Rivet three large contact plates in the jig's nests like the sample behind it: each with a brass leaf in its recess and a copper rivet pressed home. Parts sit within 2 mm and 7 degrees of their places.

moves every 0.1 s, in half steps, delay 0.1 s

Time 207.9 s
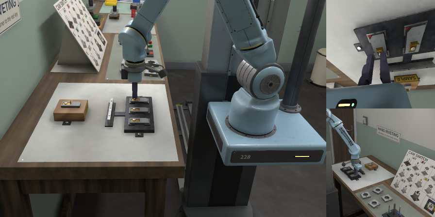C528 R481621489500600500509500400016e528505471

R500516500
R500518500
R500518500
hold
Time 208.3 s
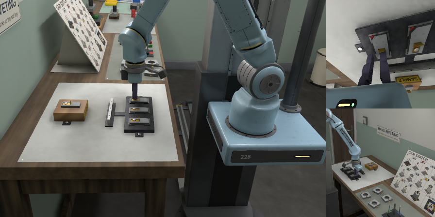C528 R481622490499600500509500400016e527506472

R500518500
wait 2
R500510500
R500500500
R502472494
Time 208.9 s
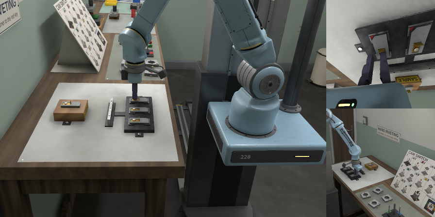C528 R481622490500600500509500400016e527506472

R504444486500502500534
R512430465
R521434445
R527446432
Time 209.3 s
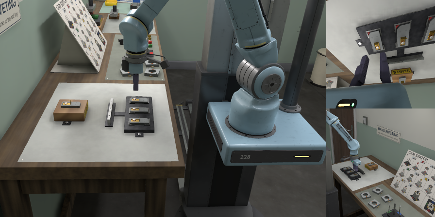C528 R483610485500600500508500400034e536501470

R528464430
R521484440
R517498454
R510506473
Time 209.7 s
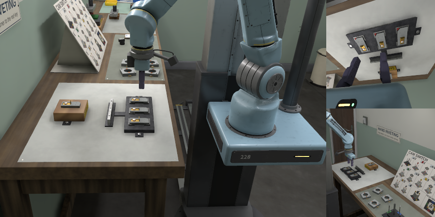C528 R488604471500600500508500400050e547497467

R504506486
hold
hold
hold
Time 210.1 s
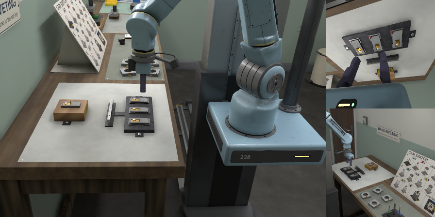C528 R489604468500600500508500400050e548497466

hold
hold
hold
hold
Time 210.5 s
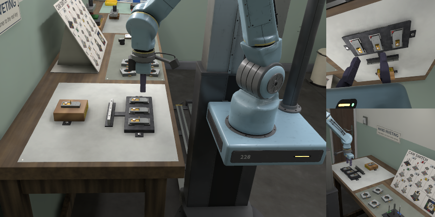C528 R489604468500600500508500400050e548497466

hold
hold
hold
hold
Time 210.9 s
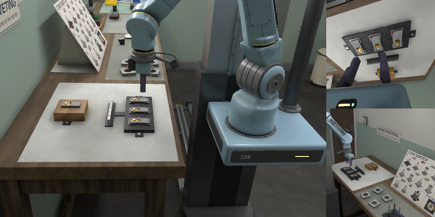C528 R489604468500600500508500400050e548497466

done
